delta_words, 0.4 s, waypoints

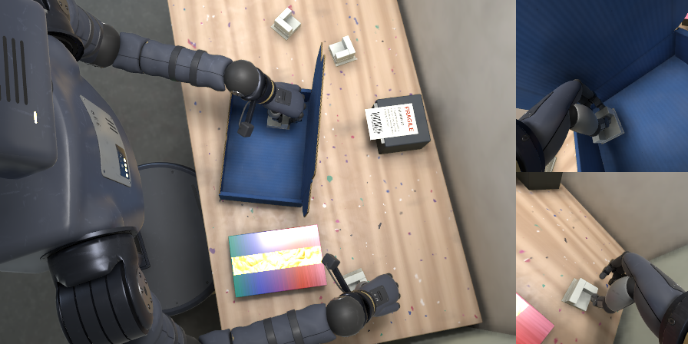R 258 1198 2, 0 100 0, 93 0 37, 20, tips 15 22 124, 16 71 125, 6 44 74, -10 40 66, -21 39 59. L 74 1207 394, -1 100 1, -99 -1 10, 3, tips 15 -34 124, 16 -60 125, 7 -45 63, -10 -43 56, -22 -42 51. Base. Camera 1266, 1 98 21, 100 -1 0

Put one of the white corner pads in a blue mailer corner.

R open 1t500500500i500500500m501500500r500500500l500500500 L down 2 away 1 tipaway 0 close 3t501488496i502513496m500500501r500500500l500500500 B500500500
